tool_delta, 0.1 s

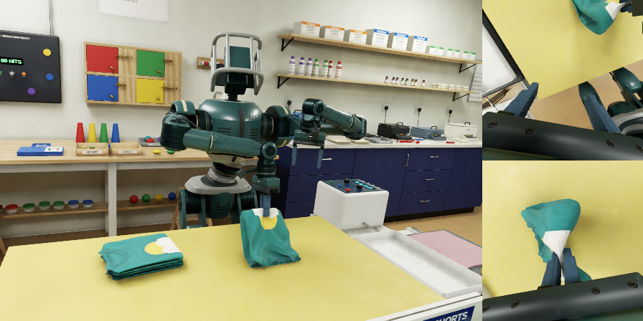R 116 435 1091, 7 98 -18, -40 19 90, 7. L 268 295 1257, 1 100 -1, -97 1 24, 80. Base. Camera 1368, 2 23 97, 100 -8 0

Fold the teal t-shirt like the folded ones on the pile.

R504478474503500501501 L500500500 B500500500
